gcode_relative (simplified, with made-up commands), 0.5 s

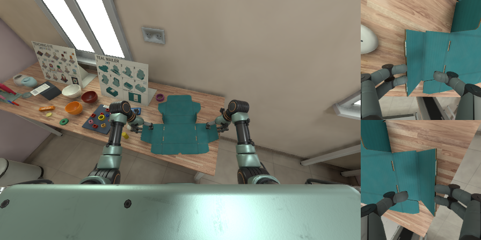R 482 -209 61, 0 29 -96, 1 -96 -29, 46, tips 0 -31 129, 12 31 130, -12 32 130. L 477 219 61, 0 -29 -96, 1 -96 29, 45, tips 0 31 129, 12 -31 130, -12 -31 130. Base. Head 0 57. Camera 121 0 739, 54 0 -84, 0 -100 0

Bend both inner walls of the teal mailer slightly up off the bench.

T1 G91 G1 X-6.3 Y-13.1 Z5.2 A1.4 B0.0 C0.3 S40.3
T1 M100 (index) 0.0 -0.1 0.5
T1 M100 (middle) 0.0 0.5 0.4
T2 G91 G1 X-6.6 Y12.5 Z5.6 A-1.2 B-0.2 C-0.2 S40.0
T2 M100 (index) 0.0 -1.6 0.3
T2 M100 (middle) 0.0 -0.9 0.4
